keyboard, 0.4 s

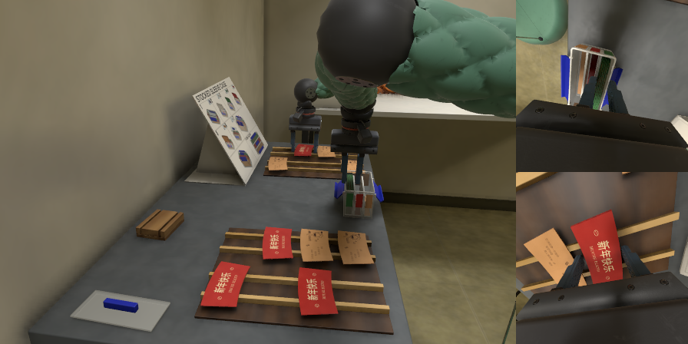R 167 437 1418, 0 100 -1, -98 0 21, 69. L 235 374 960, -1 100 0, -98 0 20, 22. Base. Camera 1221, 0 35 94, 100 0 0

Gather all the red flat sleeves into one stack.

R> x19 L> r7 s1
